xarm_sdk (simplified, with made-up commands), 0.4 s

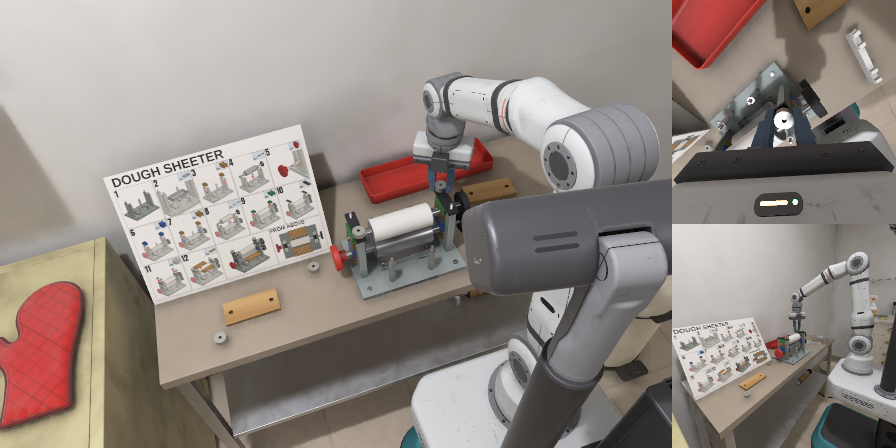R 464 17 923, 0 0 -100, -57 -82 0, 23. Base. Camera -227 367 1697, 65 -11 -75, -28 -95 -10
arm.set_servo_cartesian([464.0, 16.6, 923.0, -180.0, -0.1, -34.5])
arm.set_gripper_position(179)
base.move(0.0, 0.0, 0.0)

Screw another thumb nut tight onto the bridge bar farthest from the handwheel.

arm.set_servo_cartesian([463.4, 19.3, 923.7, -179.8, 0.2, -86.4])
arm.set_gripper_position(2)
